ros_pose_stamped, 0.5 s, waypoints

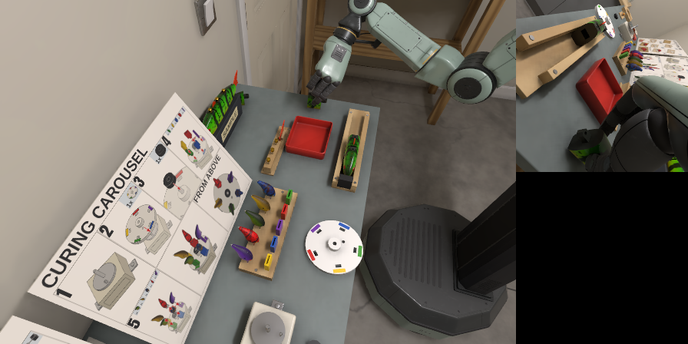R 611 -51 47, 42 8 -91, -6 100 7, 10, tips 20 35 148, 21 77 150, 8 52 84, -13 49 75. Base. Camera 507 693 669, 24 -55 -80, -94 -32 -6
pose: {position: {x: 0.6115, y: -0.0511, z: 0.0466}, orientation: {x: -0.022, y: 0.976, z: 0.038, w: 0.214}}
gripper: {position: 0.0100}
thumb: {thumb_x: 0.0197, thumb_y: 0.0351, thumb_z: 0.1481}
index: {index_x: 0.0211, index_y: 0.0767, index_z: 0.1498}
middle: {middle_x: 0.0084, middle_y: 0.0518, middle_z: 0.0842}
ring: {ring_x: -0.0134, ring_y: 0.0486, ring_z: 0.0746}
base: {forward: 0.0000, left: 0.0000, turn_left: 0.000}

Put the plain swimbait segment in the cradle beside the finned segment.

pose: {position: {x: 0.5911, y: -0.0349, z: 0.0806}, orientation: {x: 0.072, y: 0.973, z: 0.016, w: 0.217}}
gripper: {position: 0.0000}
thumb: {thumb_x: 0.0211, thumb_y: 0.0468, thumb_z: 0.1453}
index: {index_x: 0.0227, index_y: 0.0656, index_z: 0.1467}
middle: {middle_x: 0.0085, middle_y: 0.0522, middle_z: 0.0775}
ring: {ring_x: -0.0134, ring_y: 0.0500, ring_z: 0.0690}
